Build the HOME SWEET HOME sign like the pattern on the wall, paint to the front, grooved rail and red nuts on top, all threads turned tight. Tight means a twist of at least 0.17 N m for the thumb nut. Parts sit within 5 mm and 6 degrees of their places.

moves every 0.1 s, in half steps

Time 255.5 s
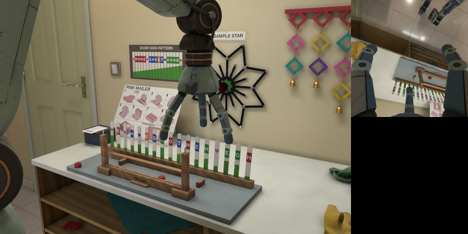C513 R511548426499600500427500568142t500418647i571541647m429541647e442456385

B524535500
B525536500
B526537500
B527538500
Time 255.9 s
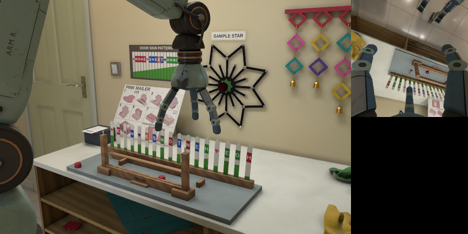C513 R506548446499600500427500568142t500418647i571541647m429541647e438456403

B528539501
B528540501
B527539500
B527539500
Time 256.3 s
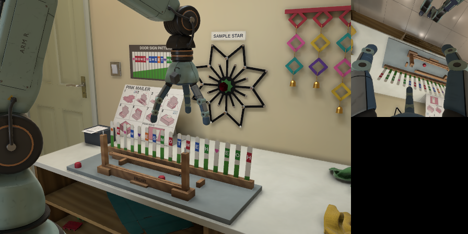C513 R502548467499600500427500568142t500418647i571541647m429541647e434456423

B527538500
B526537500
B525536500
B524535500
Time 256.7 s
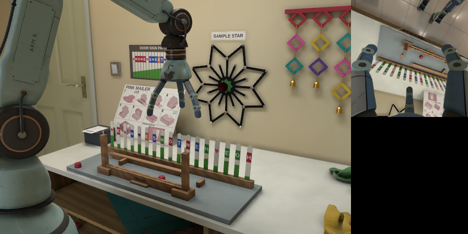C513 R498548486499600500427500568142t500418647i571541647m429541647e430456443

B523533500
B522531500
B520528500
B518526500
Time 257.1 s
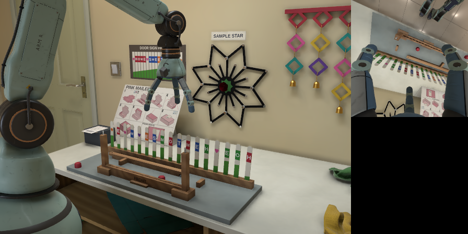C513 R494548501499600500427500568142t500418647i571541647m429541647e426456459

B516523500
B514520500
B512517500
B509514500
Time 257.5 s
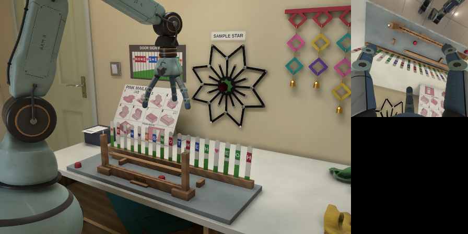C513 R492548513499600499427500568142t500418647i571541647m429541647e424456470

B507510500
B505507500
hold
hold
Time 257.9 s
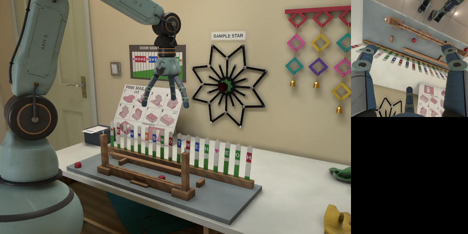C513 R491548517499600499427500568142t500418647i571541647m429541647e423456474

hold
R488502511503514495500t500507500i494497500m506497500
R473506530509530492500t500512500i490494500m510494500
R457510549510536490500t500511500i490494500m510494500
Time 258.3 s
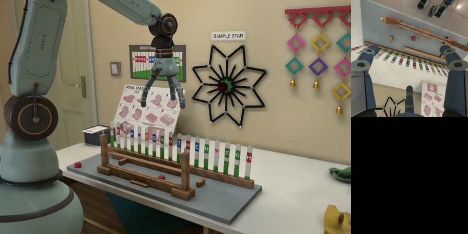C513 R488549520502600502434500575134t500425647i565538647m435538647e421455472

R443514564508536488500t500509499i491495499m509495499
R435516574508534488500t500506500i491495500m509495500
R432518578508534490500t500505500i490495500m510495500
R432518578508534490500t500506500i490494500m510494500
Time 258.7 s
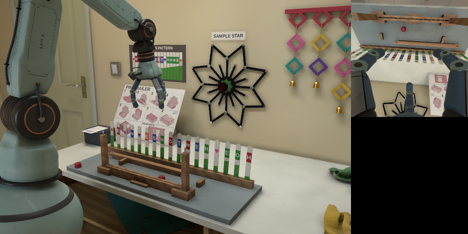C513 R476552535513599505456501590110t500435647i554531647m446531647e416454472

R430518579506536489500t500507500i490494500m510494500
R430518579506536489500t500508500i490494500m510494500
R428520581506536489500t500508500i490494500m510494500
R430520579504536487500t500508500i490494500m510494500
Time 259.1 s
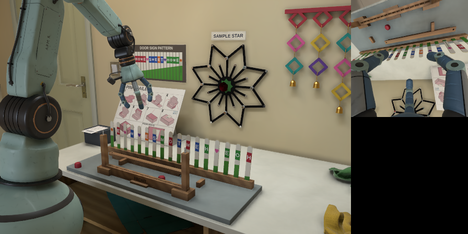C513 R461556552524597504481501598086t500444647i542524647m458524647e416455479

R430520579502536487500t500508500i490494500m510494500
R432518580502534487500t500508500i489494500m511494500
R432518580502534487500t500511500i489494500m511494500
R430520579500536488500t500512500i489494500m511494500
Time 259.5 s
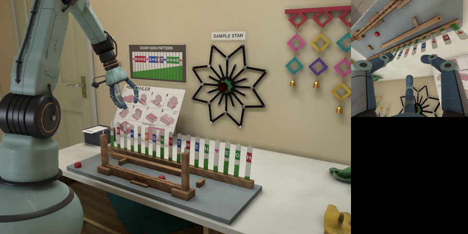C513 R446560569534594497507501600061t500454647i530517647m470517647e415461495

R432520578498536488500t500512500i489494500m511494500
R434522580498536488500t500512500i489493500m511493500
R434524580498534488500t500513500i495497500m505497500
R437530575495534487500t500513500i495497500m505497500
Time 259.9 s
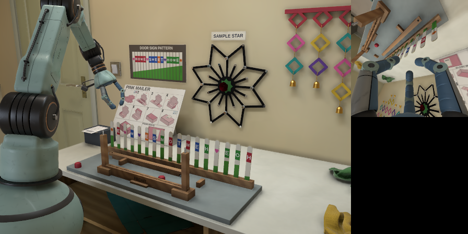C513 R434563584540591486531501595035t500467647i519511647m481511647e409473516

R444540570495534487500t500513500i496498500m504498500
R465554552496532489500t500503498i493496497m507496497
R487560529496528491500t500512494i481489490m519489490
R503552507497516494500t500504499i495497498m505497498
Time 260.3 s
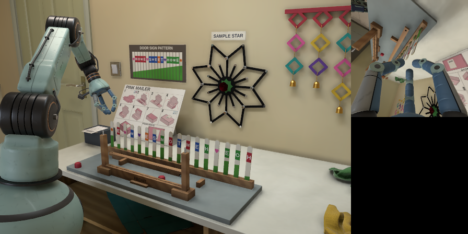C513 R424574596543585471555501583013t500481645i510506644m490506644e403492533

R511538496t500513496i489493493m511493493
R509520494t500516492i483491487m517491487
R506508497t500497503i508505504m492505504
R502502500
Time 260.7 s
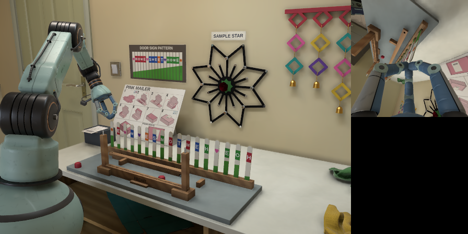C513 R425580596543585469557501582000t500490643i506502642m494502642e404494535

Rt500493504
hold
hold
R498512500
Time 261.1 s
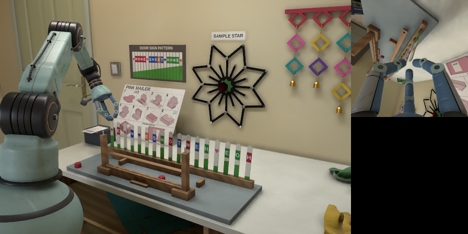C513 R425580596543585469557501582017t500483647i515508647m485508647e404494535

R498526500500500498500
R498530500
R498526500500502498500
R498518500
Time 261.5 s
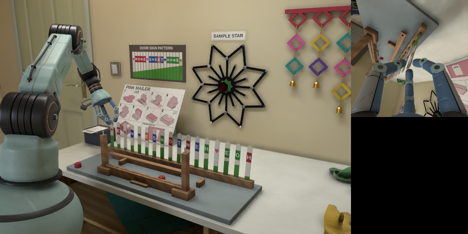C513 R425585596544584469558500582017t500483647i515508647m485508647e404497537

R498510500
hold
hold
hold
Rt500505500i495498500m505498500
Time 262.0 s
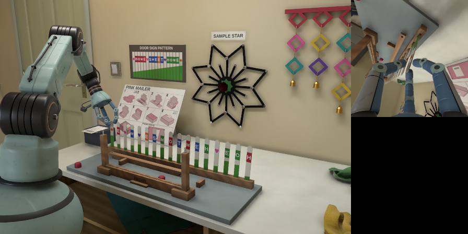C513 R425587596544584469558500582017t500483647i515508647m485508647e403498537

hold
Rt500505500
Rt500505500i495497500m505497500
Rt500505500i495497500m505497500
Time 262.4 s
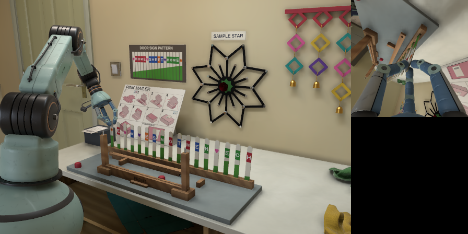C513 R425587596544584469558500582005t500489647i509506647m491506647e403498537

Rt500505500i495497500m505497500
R502494500t500504498i495497497m505497497
R502484500t500512493i485491489m515491489
R502470500t500519487i477486481m523486481
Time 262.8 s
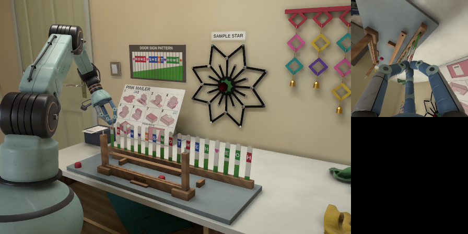C513 R425584596544584469558500582000t500491647i506504646m494504646e404497537

R501458496t500521486i476485480m524485480
R512450479
R525450461i477485481
R545468440
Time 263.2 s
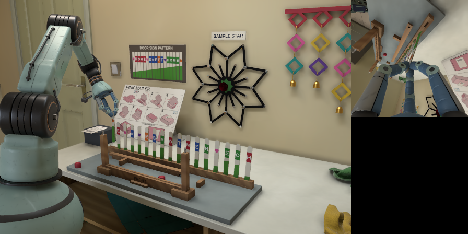C513 R429574590544584469558500582000t500492646i505504646m494504646e405489531

R563486427498500498500m523485481
R570496421
R572500421
R572500421
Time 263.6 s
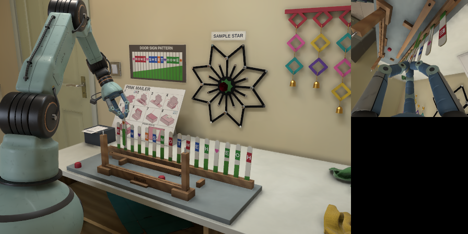C513 R444574573545584469557500582000t500492646i505504646m494504646e412477520

R572500421500500498500
R570502421498500498500i478484481m522484481
R570502421498500498500
R570500421
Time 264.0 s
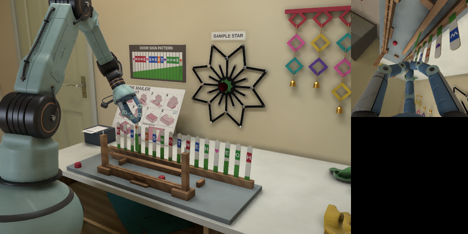C513 R460574556546583468557500582000t500492646i506504645m494504646e418470510

R570500421
R570500421498500498500
R570500421
R572500421498500498500
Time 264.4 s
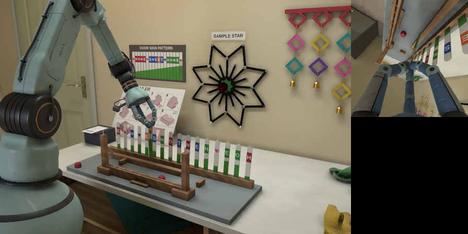C513 R475574539546583467557501582000t500492646i506504645m494504646e423465500

R572502421
R572502421
R571502423497500496500
R569500424i479483482m522484482
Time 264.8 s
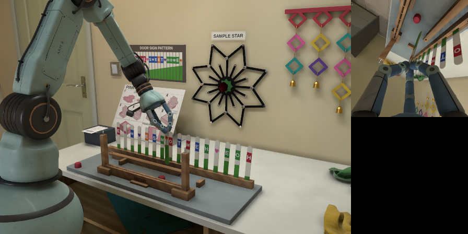C513 R491575522547582466557501582000t500492646i506504645m494504646e428463492

R568500422
R565502416
R551504415
R518506423
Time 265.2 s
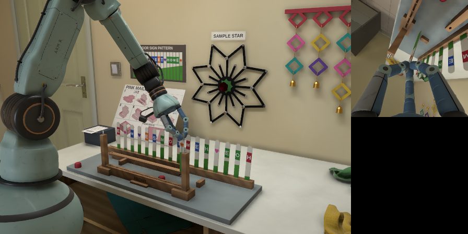C513 R503576503547582466557501582000t500492646i506504645m494504645e431461486

R487510435
R474510452
R477510466498502498500
R486506480t500521487m521483482
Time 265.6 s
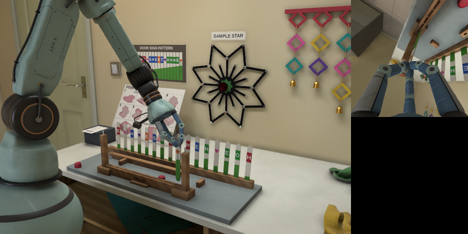C513 R499578494548581465558501582000t500492646i506504645m494504645e429459481

hold
R498502498500500500500
hold
R500500500
hold
R500500500
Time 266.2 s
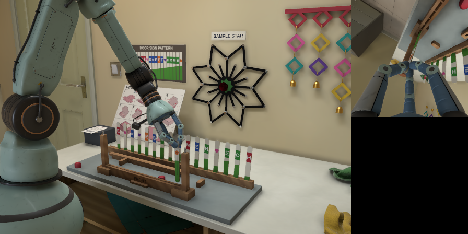C513 R498578493548581465558501582000t500492646i506504645m494504646e428459481

R500504500498498500500
R498510500496496499500
R498512500
R500512500t500521486i480483482m520483482
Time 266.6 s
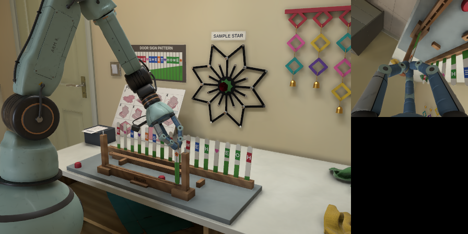C513 R498579493549580465556502583000t500492646i506504645m494504646e429459482

R500512498
R500512498
R500512500
R500500500
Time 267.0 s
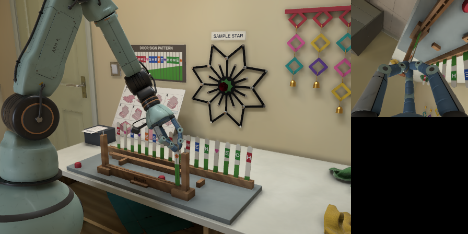C513 R498581493549579465556502583000t500492646i505503645m494503645e430460483

Ri481483484
R502500500
hold
hold
hold
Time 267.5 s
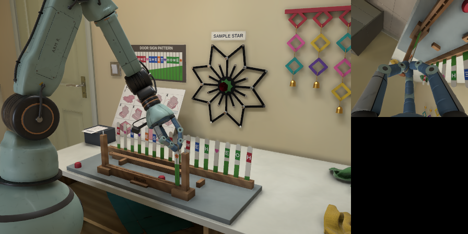C513 R498581493549580465556502583000t500491646i505503646m494503645e430460483

R500502502
R500506502500500502500
R500510500
R500500500500500500500
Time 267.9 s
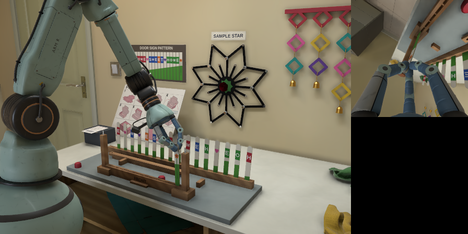C513 R498581493549580465556502583000t500491646i505503645m494503645e430460483

hold
Rt500522486i482483483m520484483
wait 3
R500498500
R500494500
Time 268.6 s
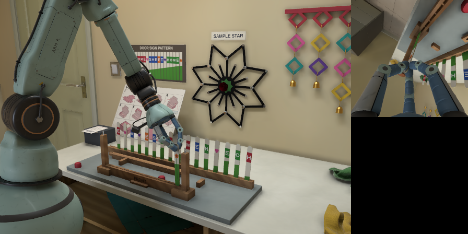C513 R498581494549580465556502583000t500491646i505503646m494503645e430460483

R500492500
R500490500
hold
hold
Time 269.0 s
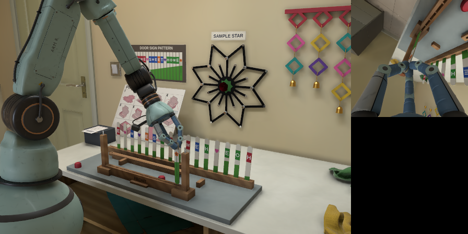C513 R498579494549580465556502583000t500491646i505503646m494503645e429459482

Ri482483484m519484484
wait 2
R504494497
R506490497502500498500
R506490497
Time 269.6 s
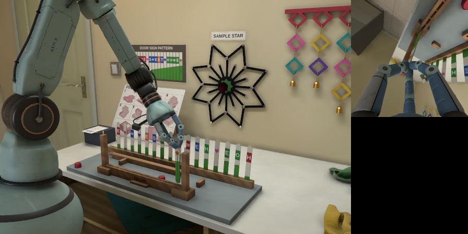C513 R499578493549580465556501583000t500491646i505503646m494503646e428459481

R504496497
hold
R502500500
Rt500523485i483482484
hold
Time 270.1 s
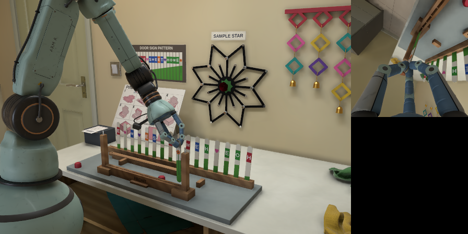C513 R500577493549580465556501583000t500491646i506503646m494503645e428459481

hold
R500504500
R500510500
R500512500
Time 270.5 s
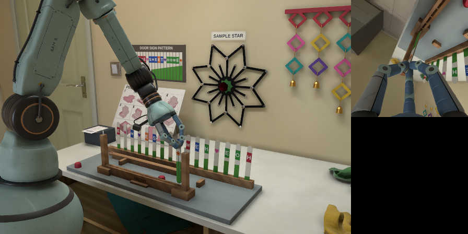C513 R500579493549580465556501583000t500491646i506503646m494503645e429459481

R500512500
R500512500m518483484
R500510500
R500510500
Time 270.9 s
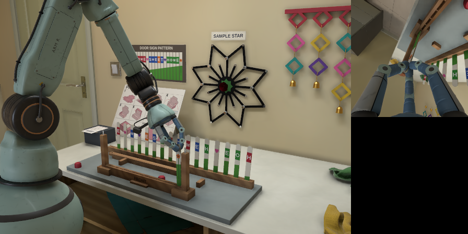C513 R500581493550580465556501583000t500491646i506503646m494503645e430460483

R500512498
R500512498
R500510498
R498510498502500500500i484482485m518484485
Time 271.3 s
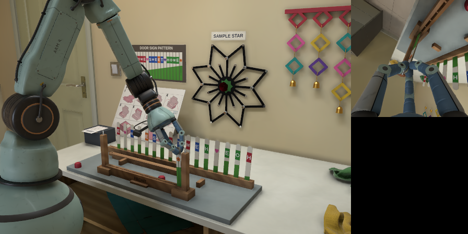C513 R500583493550580466556501583000t500491646i506503646m494503645e432461484

R497512496
R498512498502502498500
R500512500
R500512500500500500500
